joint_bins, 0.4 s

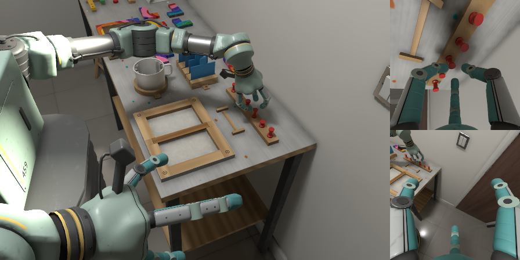R joints 69 69 -14 144 -125 103 -67, 405 -254 395, 79 39 -48, 36 -92 -16, 142, tips 0 -82 147, 71 41 147, -71 41 147. L joints 77 32 -72 63 -144 91 77, 709 285 75, 37 4 -93, 25 96 13, 30, tips 0 23 147, 20 -12 146, -20 -12 147. Torso joints 347. Base. Camera 377 -488 790, 11 69 -72, 99 -16 1

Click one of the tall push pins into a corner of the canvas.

128 128 128 128 128 128 128 255 128 128 128 128 128 128 128 128 128 120 124 130 120 127 118 129 55 128 128 128 128 128 128 128 128 128 128 128 128 128
